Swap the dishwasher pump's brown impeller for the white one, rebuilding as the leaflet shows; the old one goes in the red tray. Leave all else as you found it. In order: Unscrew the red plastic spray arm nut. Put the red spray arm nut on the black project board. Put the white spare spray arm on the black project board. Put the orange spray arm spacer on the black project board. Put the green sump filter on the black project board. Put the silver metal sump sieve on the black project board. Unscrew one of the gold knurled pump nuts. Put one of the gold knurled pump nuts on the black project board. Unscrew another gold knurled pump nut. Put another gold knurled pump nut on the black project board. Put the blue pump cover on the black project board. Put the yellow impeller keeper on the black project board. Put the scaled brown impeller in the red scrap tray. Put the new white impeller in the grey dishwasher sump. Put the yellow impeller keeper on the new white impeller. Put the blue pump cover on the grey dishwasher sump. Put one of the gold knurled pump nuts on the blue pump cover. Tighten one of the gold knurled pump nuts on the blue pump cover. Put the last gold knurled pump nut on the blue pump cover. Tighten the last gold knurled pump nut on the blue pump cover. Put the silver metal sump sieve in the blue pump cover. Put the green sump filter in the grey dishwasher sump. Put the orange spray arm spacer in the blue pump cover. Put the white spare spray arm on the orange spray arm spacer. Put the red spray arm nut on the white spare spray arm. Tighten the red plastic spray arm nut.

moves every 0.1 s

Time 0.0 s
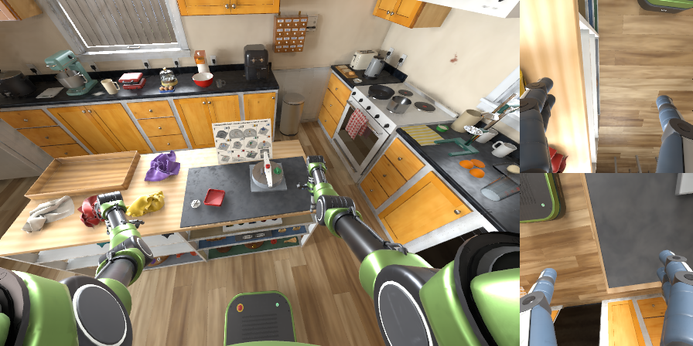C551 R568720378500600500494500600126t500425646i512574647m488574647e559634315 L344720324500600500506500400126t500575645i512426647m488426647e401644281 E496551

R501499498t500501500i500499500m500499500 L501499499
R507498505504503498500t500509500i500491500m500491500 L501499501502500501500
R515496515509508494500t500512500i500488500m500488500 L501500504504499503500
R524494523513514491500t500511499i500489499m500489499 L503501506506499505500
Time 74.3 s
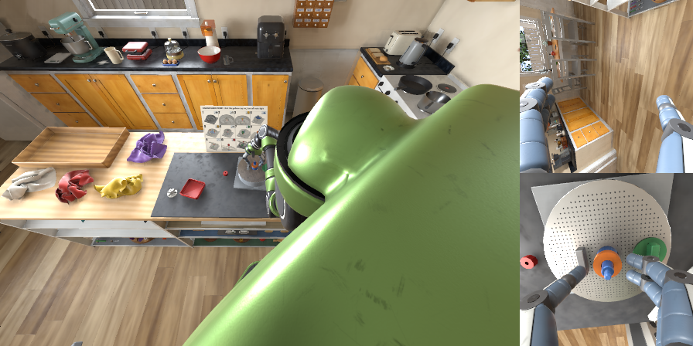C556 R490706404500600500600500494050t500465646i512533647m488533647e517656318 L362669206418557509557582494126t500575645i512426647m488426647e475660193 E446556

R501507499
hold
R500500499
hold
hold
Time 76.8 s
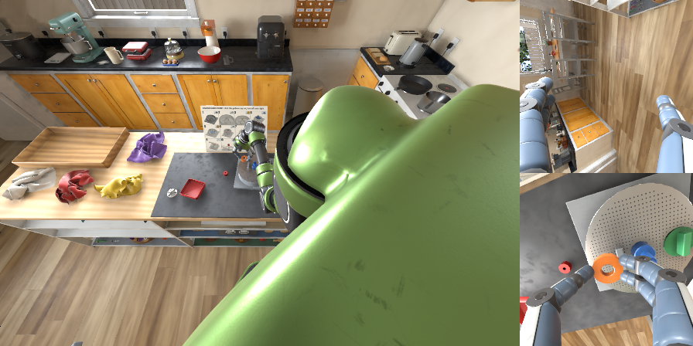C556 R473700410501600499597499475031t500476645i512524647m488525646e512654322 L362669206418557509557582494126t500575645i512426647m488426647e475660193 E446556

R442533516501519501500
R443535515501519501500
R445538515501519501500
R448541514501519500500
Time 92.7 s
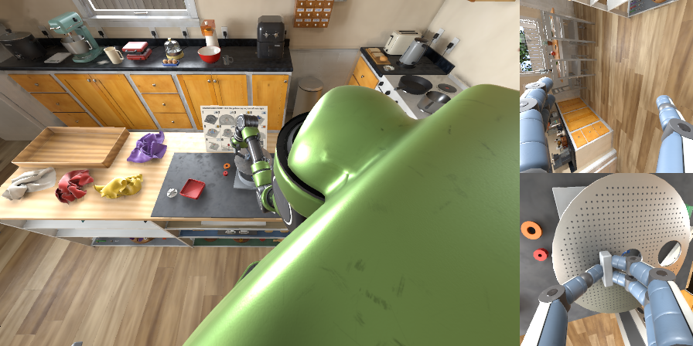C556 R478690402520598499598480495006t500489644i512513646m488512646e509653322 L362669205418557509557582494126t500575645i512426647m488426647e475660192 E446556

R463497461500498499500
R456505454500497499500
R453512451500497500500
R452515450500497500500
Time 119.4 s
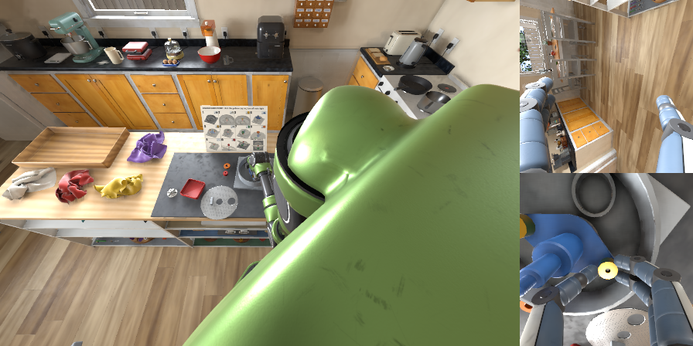C556 R490718391500600500550500413020t500481645i512518646m488518647e519662292 L362669206418557509557582494126t500575645i512426647m488426647e475660193 E446556

R501500499500493500500t500502500i500496500m500500499
R501500499500491500500t500502499i500499500m500498499
R501500499500479500500t500505498i500497499m500495498
R500500499500465500500t500506497m500494498
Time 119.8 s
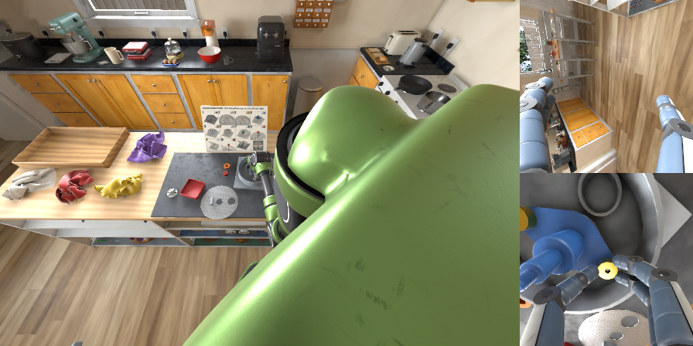C556 R490718391500600500560500420017t500482645i512516646m488517646e519662292 L362670206418557509557582494126t500575645i512426647m488426647e475660193 E446556

R500499499500449500500t500507498i500496499
R500499498500437500500i500496498m500494498
R501499498500430501500
R501499498500427501500t500508497m500494498
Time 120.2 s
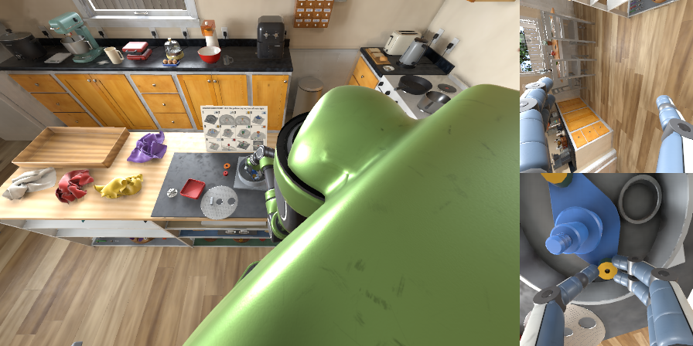C556 R490718390501600501596499471016t500482645i512515646m488516646e519661300 L362669206418557509557582494126t500575645i512426647m488426647e475660193 E446556

R501499498499426501500t500509497i500496499m500493499
R501499498499428501500t500510497i500495499m500493498
R501499498499447501500t500509497
R500499498499469501500
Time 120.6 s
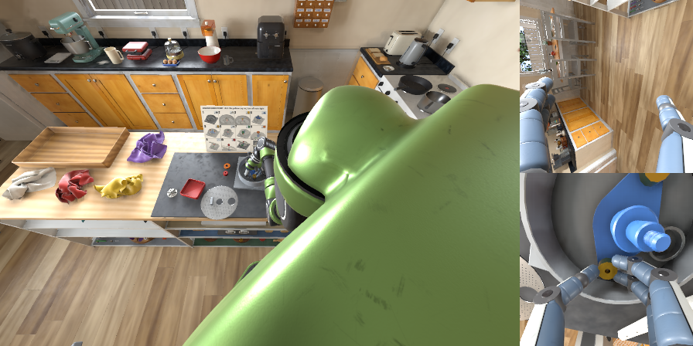C556 R490718390500600501588500547015t500483645i512515646m488516647e517658312 L362669206418557509557582494126t500575645i512426647m488426647e475660193 E446556

R501499499499488500500i500495498
Rt500506498i500497499m500495498
hold
hold
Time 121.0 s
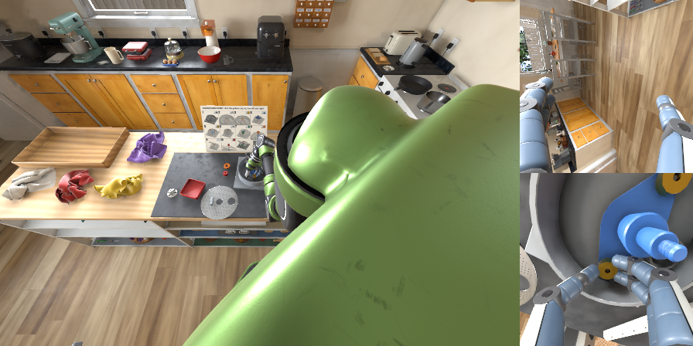C556 R490718390500600500583500556016t500483645i512516646m488516646e517657314 L362669206418557509557582494126t500575645i512426647m488426647e475660193 E446556

R501499499500502500500t500503499i500498499m500497499
R501499499500507500500t500501500i500499500m500499500
R500499499500524500500t500499500i500501500m500501500
R500500499500542500500t500498500i500503500m500503500
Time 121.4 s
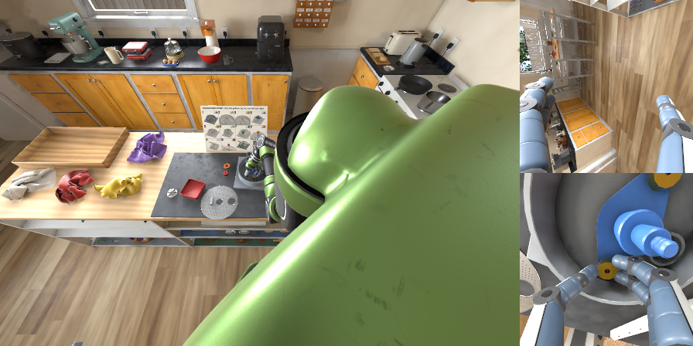C556 R490718390500600500590500544018t500481645i512516646m488517647e517658313 L362669206418557509557582494126t500575645i512426647m488426647e475660193 E446556

R500500499500559500500t500496500i500504500m500504500
R500499500500568500500i500504500
R500498500501572501500
R500498500501573501500m500502500
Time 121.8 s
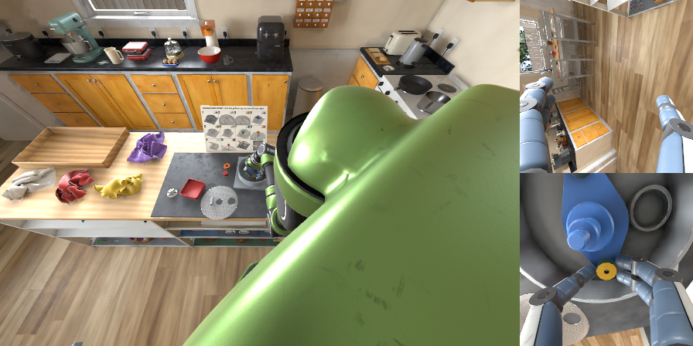C556 R490718390501600499596499470025t500478645i512520646m488520647e518661302 L362669206418557509557582494126t500575645i512426647m488426647e475660193 E446556

R500499500501572501500i500501500
R500499500502569500500i500501500
R500498501502551500500
Rt500499500
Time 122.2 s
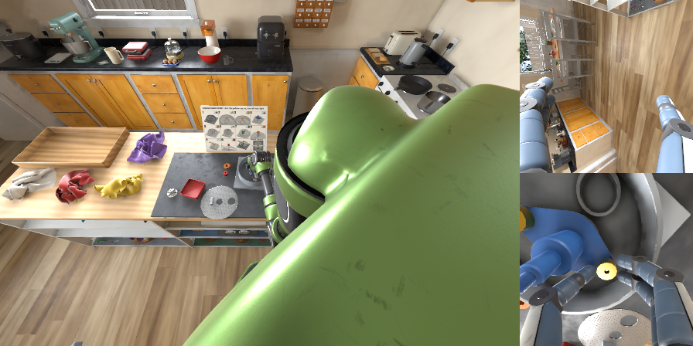C556 R490718391500600499553499415027t500478645i512521646m488522647e519662293 L362670206418557509557582494126t500575645i512426647m488426647e475660193 E446556

R500499500502511500500i500501500
hold
hold
hold
R501499499500499500500t500505500i500496500m500495500
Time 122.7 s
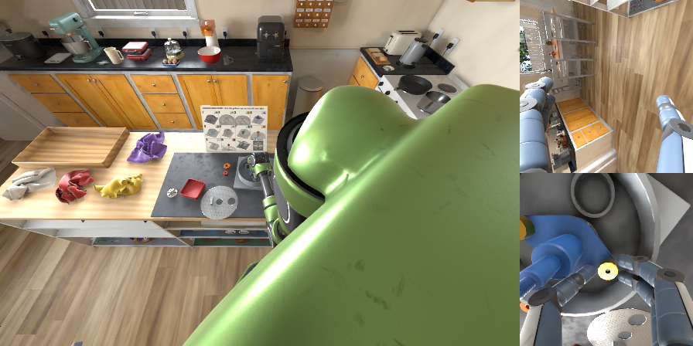C556 R490718391500600500549500413028t500477646i512522646m488522647e519662291 L362669206418557509557582494126t500575645i512426647m488426647e475660193 E446556

R501499499500498500500
R501499499500496500500t500505500i500496500m500495500
R500499499500495500500t500505500i500496500m500495500
R500499499500493500500t500501500i500496500m500499500
